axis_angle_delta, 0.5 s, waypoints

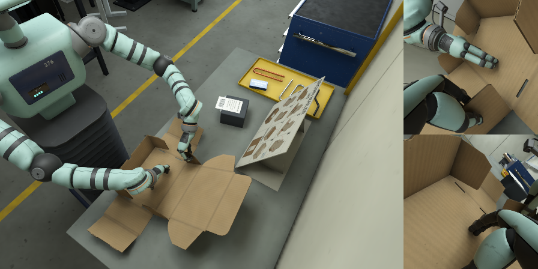R 514 68 833, 0 1 -100, -12 99 1, 73, tips 15 -5 104, 18 80 105, 7 81 104. L 561 201 890, 34 5 -94, -14 99 0, 0, tips 12 -34 104, 17 -44 105, 1 -43 104. Base. Camera 926 -173 1773, -36 45 -81, 77 64 1

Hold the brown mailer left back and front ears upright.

right position: -0.1 -0.4 -1.0; rotation: -0.95 0.27 -0.17 1.4; gripper: 7.1; thumb: -0.3 0.2 0.1; index: 0.0 0.0 0.0; middle: -0.3 0.1 0.3
left position: -4.3 -0.7 -0.9; rotation: -0.12 0.99 0.04 6.3; thumb: 0.4 -3.1 -1.7; index: -0.1 2.0 -1.1; middle: 0.2 0.9 -0.4
